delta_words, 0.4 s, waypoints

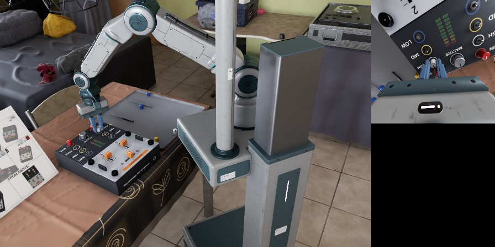R -396 745 1106, 0 100 0, -82 -1 -57, 16. Base. Camera 842, -3 56 83, 100 6 0

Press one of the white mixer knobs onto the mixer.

R down 10 tipaway 0 close 16 B500500500
